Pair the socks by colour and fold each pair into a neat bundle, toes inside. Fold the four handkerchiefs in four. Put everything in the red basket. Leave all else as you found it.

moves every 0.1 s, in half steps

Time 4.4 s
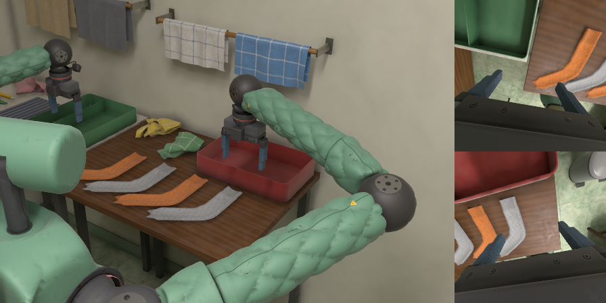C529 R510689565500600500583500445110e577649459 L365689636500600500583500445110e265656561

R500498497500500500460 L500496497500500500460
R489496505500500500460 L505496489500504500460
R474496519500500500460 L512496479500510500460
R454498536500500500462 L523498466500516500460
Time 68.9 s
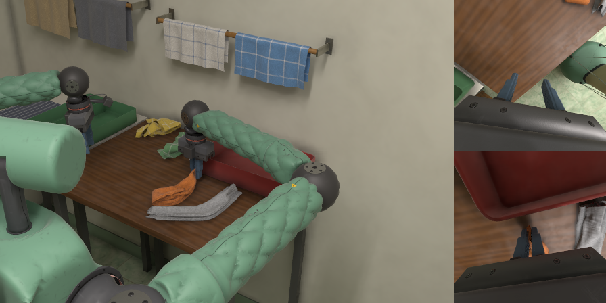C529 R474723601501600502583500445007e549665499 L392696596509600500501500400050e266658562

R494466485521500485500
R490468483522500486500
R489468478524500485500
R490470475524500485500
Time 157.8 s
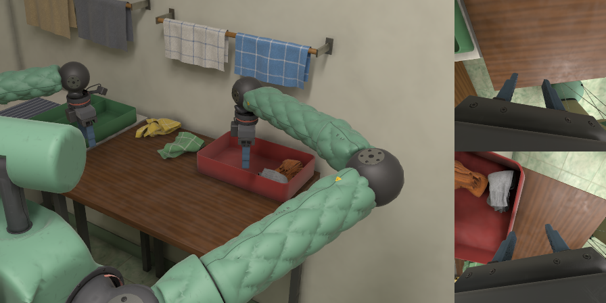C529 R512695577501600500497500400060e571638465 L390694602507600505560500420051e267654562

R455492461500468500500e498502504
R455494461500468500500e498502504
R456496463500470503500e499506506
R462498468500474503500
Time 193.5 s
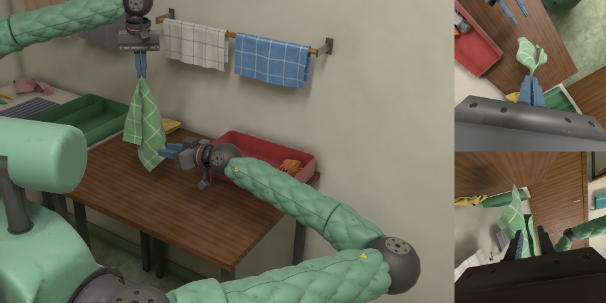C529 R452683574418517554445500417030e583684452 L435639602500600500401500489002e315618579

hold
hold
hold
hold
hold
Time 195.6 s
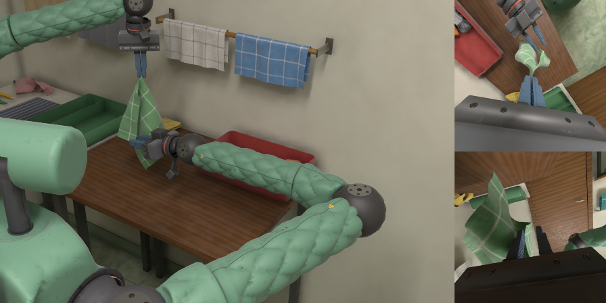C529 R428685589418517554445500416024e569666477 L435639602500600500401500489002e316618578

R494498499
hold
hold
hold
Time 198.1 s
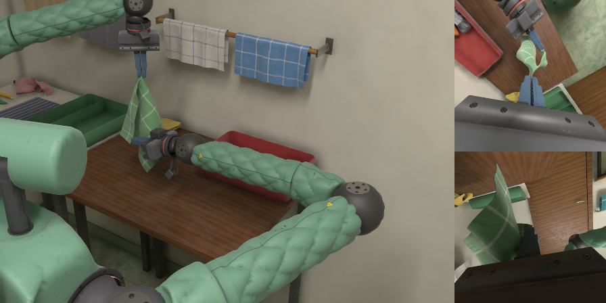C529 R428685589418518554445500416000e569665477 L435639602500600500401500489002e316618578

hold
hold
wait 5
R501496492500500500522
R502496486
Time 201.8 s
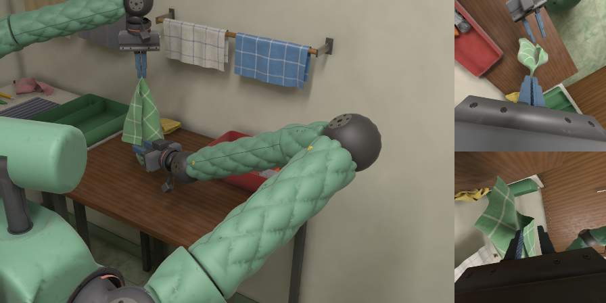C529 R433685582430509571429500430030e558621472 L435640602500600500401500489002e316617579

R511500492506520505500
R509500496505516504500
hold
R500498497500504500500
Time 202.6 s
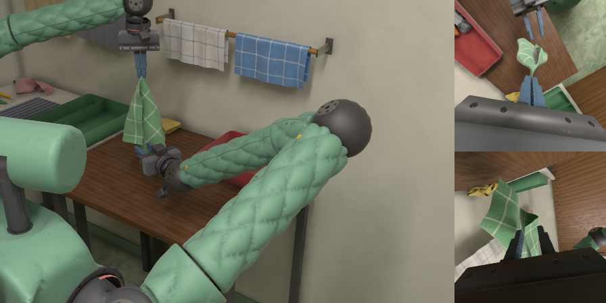C529 R435686581440504580420500440030e553616473 L435639602500600500401500489002e316617579

hold
hold
hold
hold
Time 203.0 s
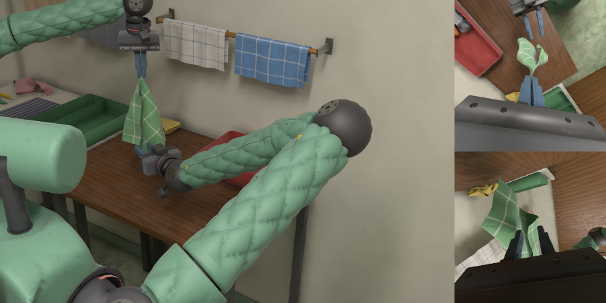C529 R435686581440504580420500440030e553616473 L435639602500600500401500489002e316617579

hold
hold
hold
hold
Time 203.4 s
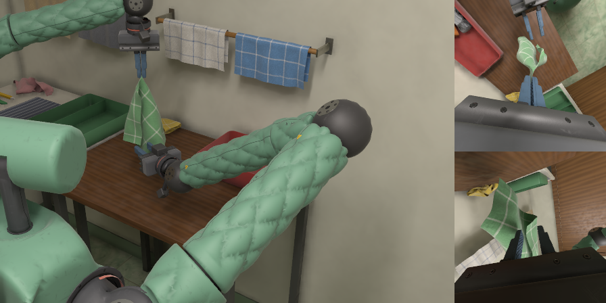C529 R435686581440504580420500440030e553616473 L435639602500600500401500489002e316617579

R497496500
R495496504
R490496507
R487498509e488508521
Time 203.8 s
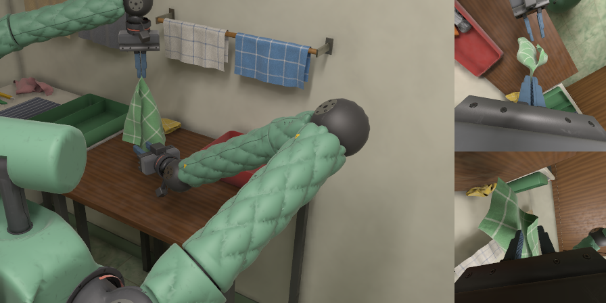C529 R434686583440504580420499440030e553616475 L435639602500600500401500489002e316617579

R487498512e485508523
R487496512
R487496512
R488496511
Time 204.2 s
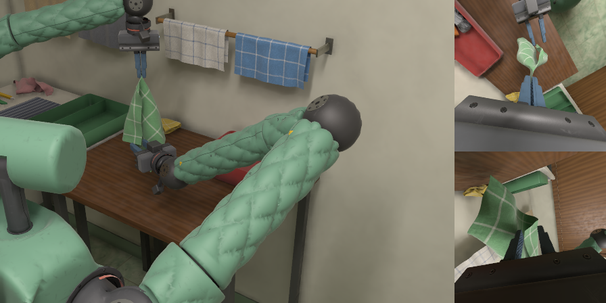C529 R431686586440504580420500440030e549615478 L435639602500600500401500489002e316617579

R487498512
R488496511
R490496510
R495496506
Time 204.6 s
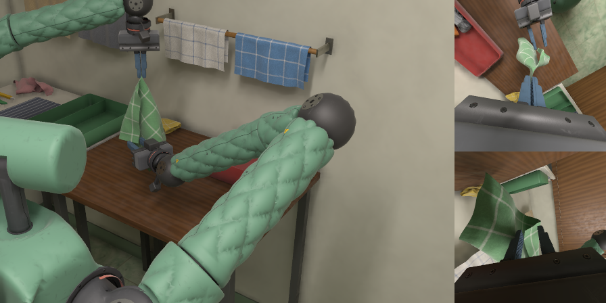C529 R429686589440504580420500440030e547616481 L435639602500600500401500489002e316617579

hold
hold
hold
hold
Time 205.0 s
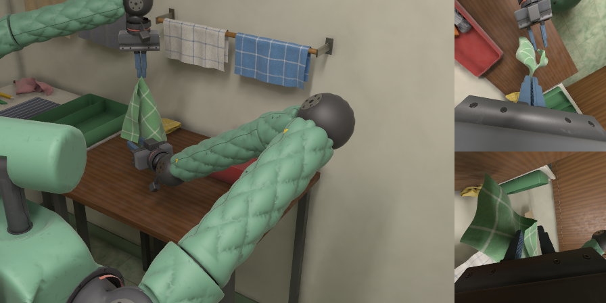C529 R429686589440504580420500440030e547616481 L435639602500600500401500489002e316617579

hold
R497496500500504500500
R497496502500510500500
R495498504502518499500
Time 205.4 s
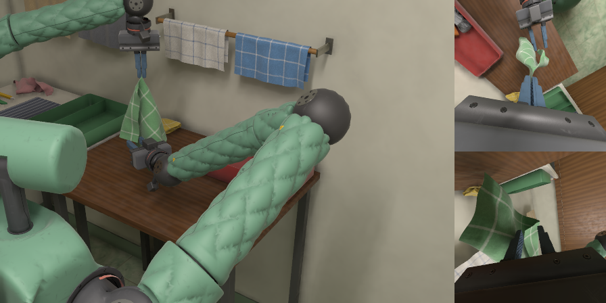C529 R428686590444504583417500444030e544614482 L435639602500600500401500489002e316617579

R495498504502524499500e444466528
R496498505500526500500
R499498506500526500500
R501498504500522500500
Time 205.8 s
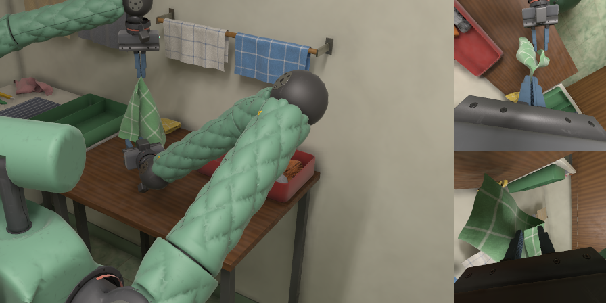C529 R428686591459504591409500459030e533606486 L435639602500600500401500489002e316617579

R500498503500516500500e462488520
R500496500500510500500
hold
hold
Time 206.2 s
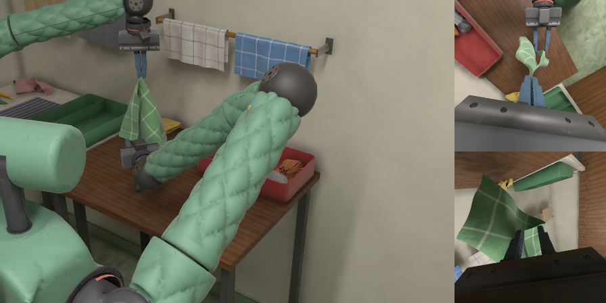C529 R427686592465504594406500465030e528602488 L435639602500600500401500489002e316617579

hold
hold
hold
hold
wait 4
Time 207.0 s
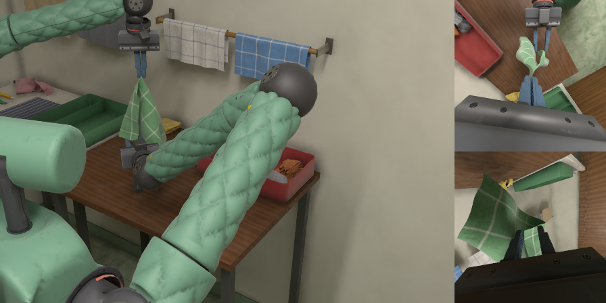C529 R427686592465504594406500465030e528602488 L435639602500600500401500489002e316617579

R501502492501496502500
R499506486501492502500
R500512480500486500500
R499512478500482500500
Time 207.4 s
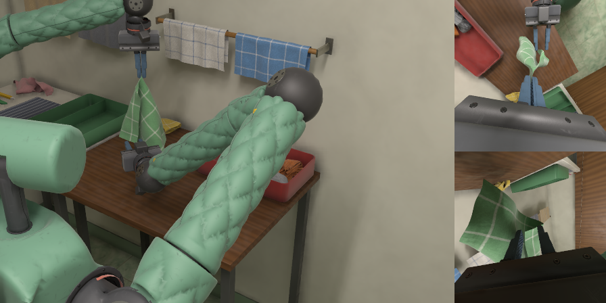C529 R427688590460504592408500460030e532605487 L435639602500600500401500489002e316617579

R500512480500482500500
R498510484500480500500
R495508486500476500500e544548496
R496506491500474500500e550554494
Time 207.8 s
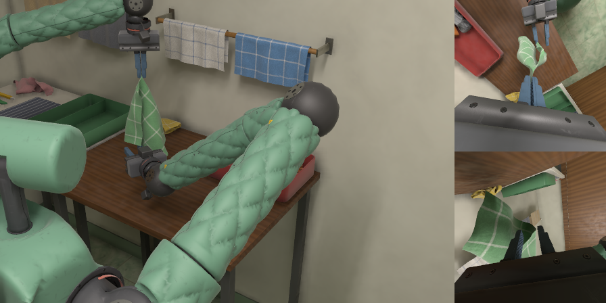C529 R427691587447504585415499447030e540612485 L435639602500600500401500489002e316617579

R496504491500472500500e554566493
R497502492500472500500e559576492
R498500494501476502500
R498498494502484499500
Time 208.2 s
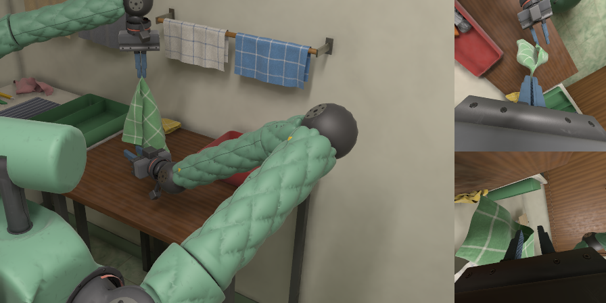C529 R426692586432504574426499432030e551624482 L435639602500600500401500489002e316617579

R498498494502492499500
hold
hold
hold
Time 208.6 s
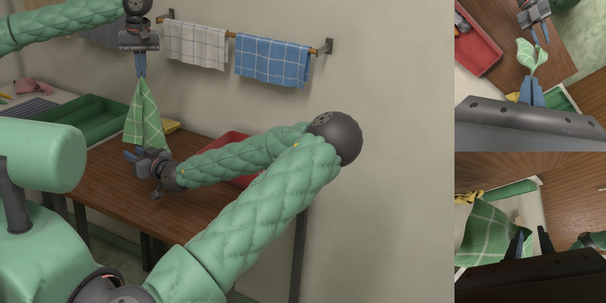C529 R426692585430504571429500430030e552626482 L435639602500600500401500489002e315617578

hold
hold
hold
hold
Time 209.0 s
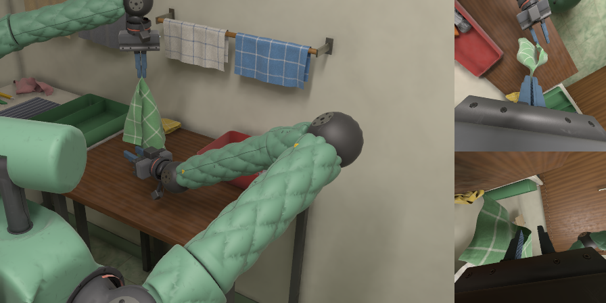C529 R426692586430504571429500430030e553626482 L435639602500600500401500489002e316617579

hold
hold
hold
hold
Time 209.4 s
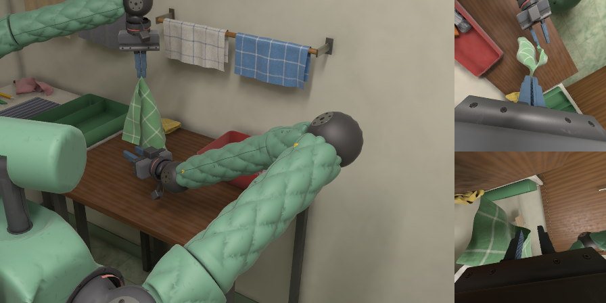C529 R426692586430504571429500430030e553626482 L435639602500600500401500489002e316617579

hold
R503496500
R505496504
R507496507
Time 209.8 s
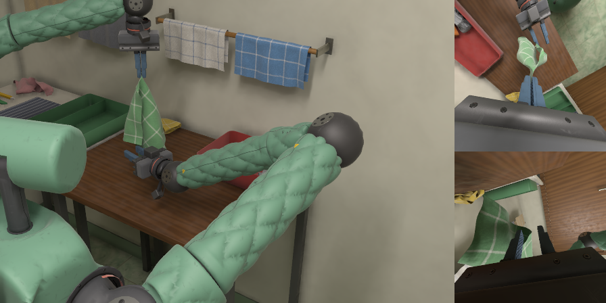C529 R426692586430504571429500430030e553627482 L435639602500600500401500489002e316617579

R509496509
R508496511
R509498513
R509498513
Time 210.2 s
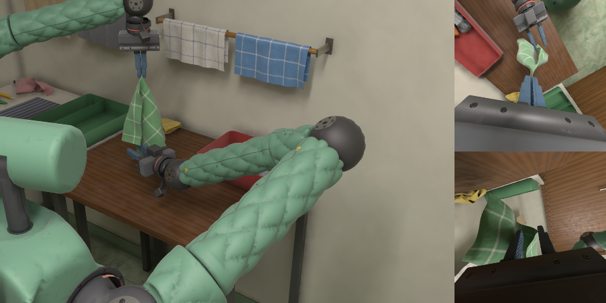C529 R428692589430504571429500430030e554629482 L435639602500600500401500489002e316617579

R510496510e508524504
R507496507e506520505
R506496505e505520506
Re505520506
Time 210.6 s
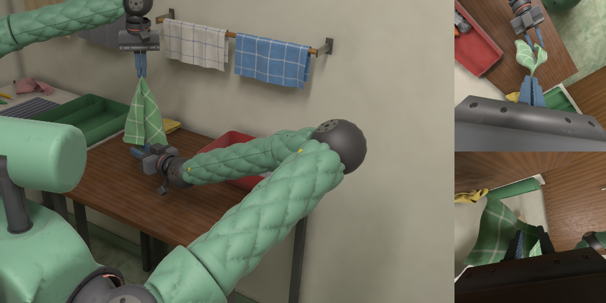C529 R430692591430504571429500430030e555630482 L435639602500600500401500489002e316617579

hold
hold
hold
hold
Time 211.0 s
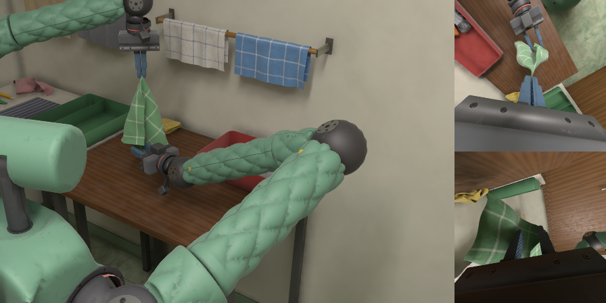C529 R430692592430504571429500430030e555631482 L435640602500600500401500489002e316617579

hold
hold
hold
hold
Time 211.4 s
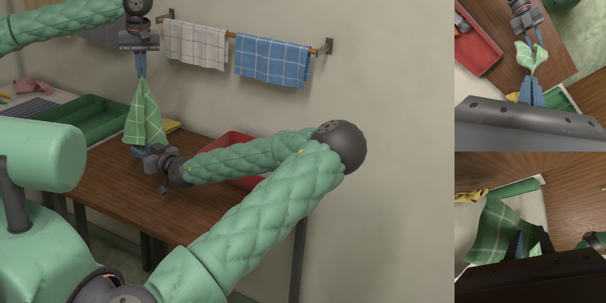C529 R430692592430504571429500430030e555631482 L435639602500600500401500489002e316617579

hold
hold
hold
hold
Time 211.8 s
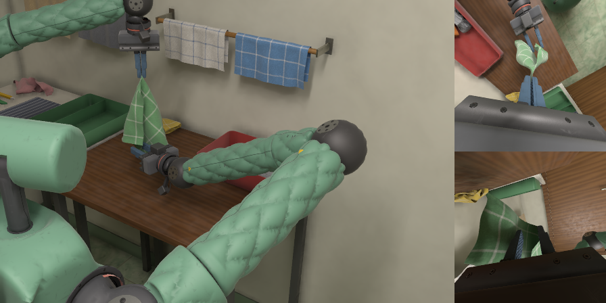C529 R430692592430504571429500430030e555631482 L435639602500600500401500489002e316617579

hold
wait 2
R495496494500500500520
R493496490
R492496489
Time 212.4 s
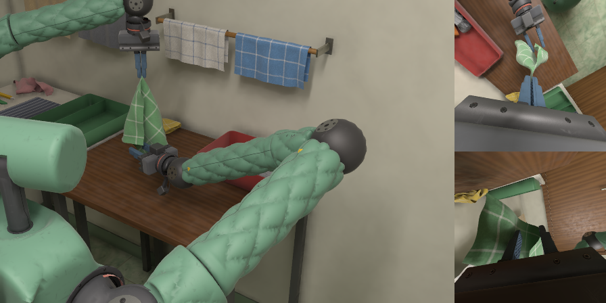C529 R429692591430504571429500430046e555630482 L435639602500600500401500489002e316617579

R492498489
hold
hold
hold
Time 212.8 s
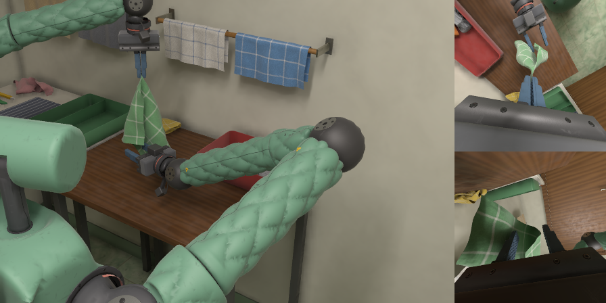C529 R428692590430504571429500430050e554629482 L435639602500600500401500489002e316617579

hold
hold
hold
hold
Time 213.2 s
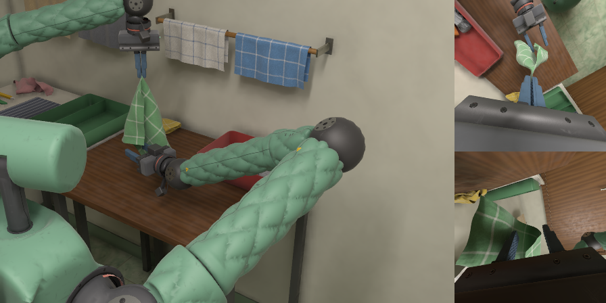C529 R428692590430504571429500430050e554629482 L435639602500600500401500489002e316617579

R499490496
R499484496e501506502
R500478497e500502500
R500476497e502502499
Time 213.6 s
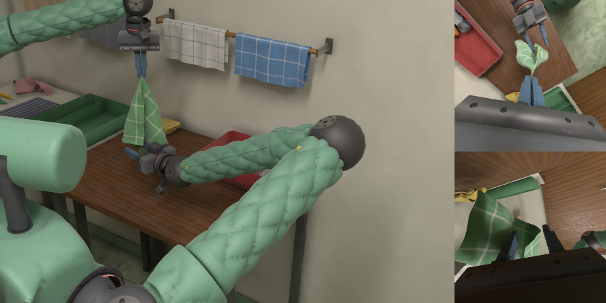C529 R428691590430504571429500430050e554628481 L435640602500600500401500489002e316617579

R500472497e502502499
R500472497e502502499
R500478497e502502499
R500484497e501506502
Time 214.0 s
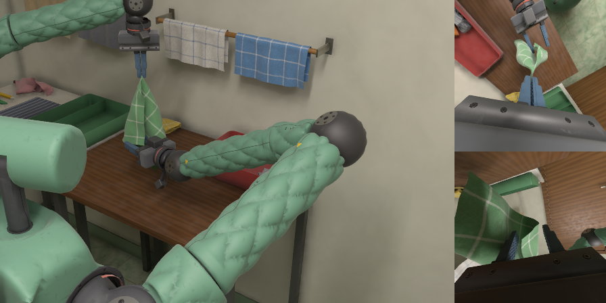C529 R428686590430504571429500430050e554625480 L435639602500600500401500489002e316617579

Re504514505
hold
hold
hold
